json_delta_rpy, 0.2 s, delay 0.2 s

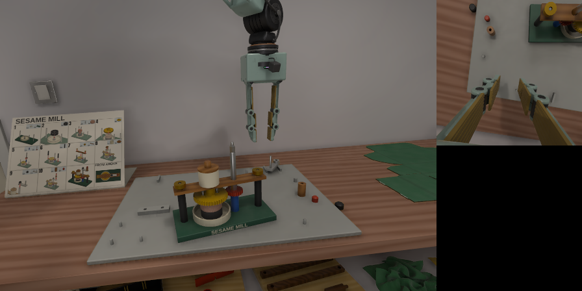R 597 -749 173, -2 2 -100, -4 100 2, 44. Base. Camera -128 -547 372, 95 -7 -30, -10 -99 -6

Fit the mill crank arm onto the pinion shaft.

{"arm": {"position": {"x": 23.8, "y": -21.1, "z": -23.1}, "rotation": {"roll": 0.0, "pitch": 0.0, "yaw": -11.7}}}
